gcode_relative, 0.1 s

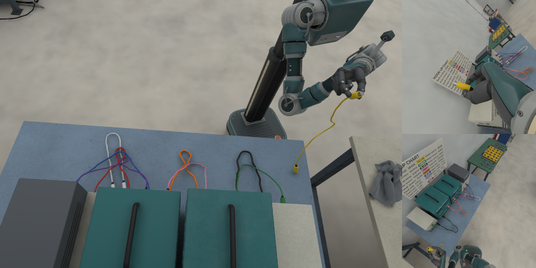R 497 -257 547, 90 -43 6, -43 -90 0, 5, tips 16 33 124, 16 61 125, 7 45 63, -10 43 56, -22 42 51. Base. Camera 787 -856 1108, -44 22 -87, 31 95 8

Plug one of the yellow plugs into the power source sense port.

G91 G1 X-1.5 Y-0.8 Z0.4 A0.0 B0.0 C0.0 S0.0
